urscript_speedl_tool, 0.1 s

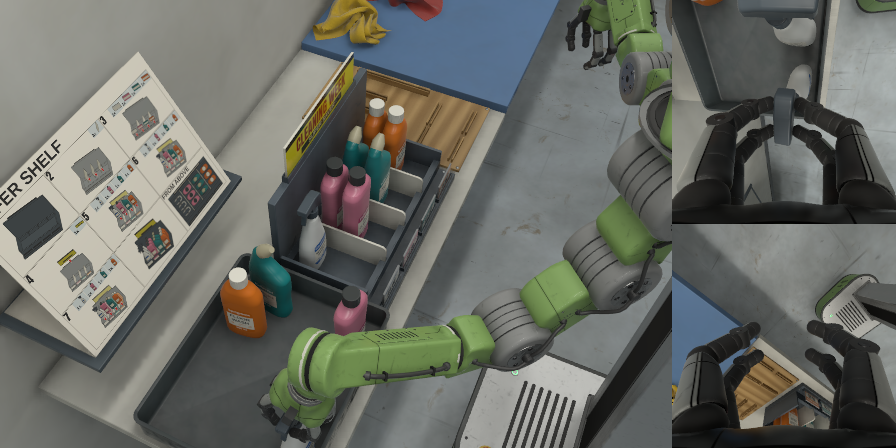R 571 1099 1334, 0 100 0, 33 0 -94, 50, tips 19 -33 146, 18 33 147, -18 33 147, -18 -33 146. L -70 1118 476, -21 97 12, 85 24 -47, 18, tips 18 17 147, 18 -17 147, -18 -16 147, -18 18 147. Base. Camera 1311, 0 79 61, 100 0 0

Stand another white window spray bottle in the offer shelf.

speedl(in_tool([0.000, 0.000, 0.000, 0.00, 0.00, 0.00]), a=5) # right
rq_move(154) # right
set_thumb([0.000, 0.000, 0.000]) # right
set_index([0.000, 0.000, 0.000]) # right
set_middle([0.000, 0.000, 0.000]) # right
set_ring([0.000, 0.000, 0.000]) # right
speedl(in_tool([0.000, 0.000, 0.000, 0.00, 0.00, 0.00]), a=5) # left
rq_move(255) # left
set_thumb([0.000, -0.071, -0.054]) # left
set_index([0.000, 0.091, -0.084]) # left
set_middle([0.000, 0.093, -0.089]) # left
set_ring([0.000, -0.093, -0.084]) # left
set_base([0.000, 0.000, 0.00])
